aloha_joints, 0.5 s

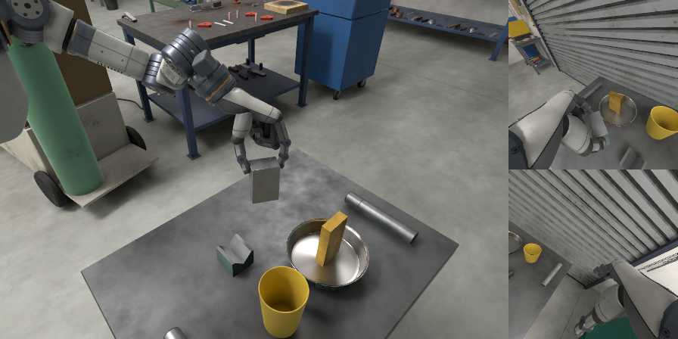R joints 110 8 -74 68 -110 96 -124, 531 18 386, 0 0 -100, 100 0 0, 96, tips 15 -12 123, 21 106 124, 4 106 125, -13 107 122, -28 104 102. L joints 33 49 -11 101 24 -89 80, 534 377 181, 39 -20 -90, -47 -88 -1, 30, tips 15 -15 124, 15 -75 125, 6 -45 62, -10 -42 56, -22 -42 51. Torso joints 649. Camera 854 76 529, -58 50 -64, 66 75 -1
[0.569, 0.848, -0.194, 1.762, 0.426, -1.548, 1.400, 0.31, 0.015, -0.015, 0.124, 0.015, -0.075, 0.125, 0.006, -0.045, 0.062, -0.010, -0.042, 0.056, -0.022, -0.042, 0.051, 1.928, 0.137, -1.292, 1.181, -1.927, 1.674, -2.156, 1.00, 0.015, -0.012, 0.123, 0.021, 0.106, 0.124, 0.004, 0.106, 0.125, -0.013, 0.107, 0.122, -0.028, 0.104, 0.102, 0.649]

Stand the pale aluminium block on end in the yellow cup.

[0.826, 0.669, -0.303, 1.401, 0.539, -1.279, 1.084, 0.15, 0.017, -0.030, 0.122, 0.017, -0.060, 0.122, 0.006, -0.045, 0.063, -0.010, -0.042, 0.056, -0.021, -0.042, 0.051, 1.928, 0.138, -1.291, 1.184, -1.927, 1.674, -2.155, 1.00, 0.015, -0.012, 0.123, 0.021, 0.106, 0.124, 0.004, 0.106, 0.125, -0.013, 0.107, 0.122, -0.028, 0.104, 0.102, 0.649]
